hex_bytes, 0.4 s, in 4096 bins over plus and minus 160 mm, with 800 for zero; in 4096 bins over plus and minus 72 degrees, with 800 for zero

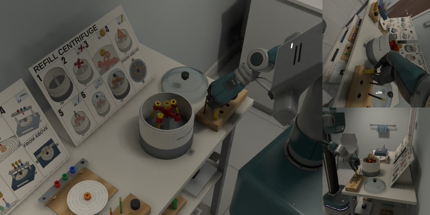R 194 1071 989, -18 94 28, -84 0 -55, 6, tips 15 31 125, 15 61 126, 6 44 74, -10 41 66, -21 39 60. Base. Camera 1169, 1 74 68, 100 -1 0

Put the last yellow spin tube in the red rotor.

7EA8027B9800800800FFF80783B7F68077E27FB8028027C38017FF7CC8027FF7D7800800800
